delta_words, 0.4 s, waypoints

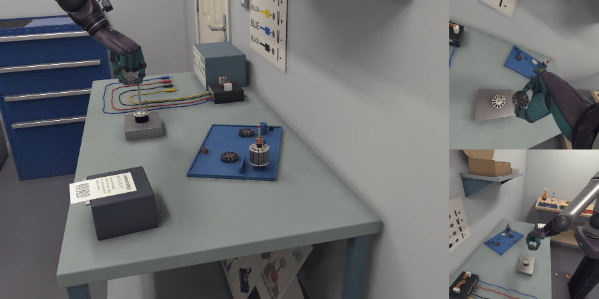R -259 304 1120, 2 100 5, 96 0 -30, 25, tips 15 20 124, 15 74 125, 6 45 63, -10 42 56, -22 42 51. Base. Camera 469, -2 42 91, 100 4 0

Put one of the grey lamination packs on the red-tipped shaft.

R right 9 down 3 away 30 close 15t500510498i501489498m500499501r500499501l501500500 B500500500
